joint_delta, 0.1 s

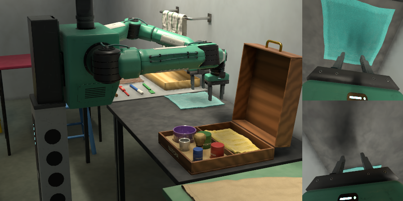R joints 91 2 -105 60 -81 76 -31, 693 49 91, 1 4 -100, -100 5 0, 50. L joints 93 37 -107 77 -83 74 -54, 699 257 92, 1 -3 -100, 100 -4 1, 50. Torso joints 597. Base. Camera -321 -1775 732, 33 89 -30, 94 -35 -1

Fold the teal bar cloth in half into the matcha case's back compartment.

R500499500499500501499500 L500501500500500500499500 B500546500
